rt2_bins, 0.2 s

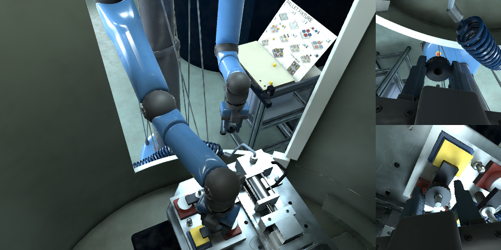R 676 -208 469, 0 0 -100, -84 -54 0, 47. L 366 65 380, 3 -2 -100, -44 -90 0, 37. Base. Camera 898 -410 1252, -56 30 -78, 48 88 0

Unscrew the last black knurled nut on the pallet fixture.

0 128 128 128 128 128 43 128 128 128 128 128 128 128 187 128 128 128
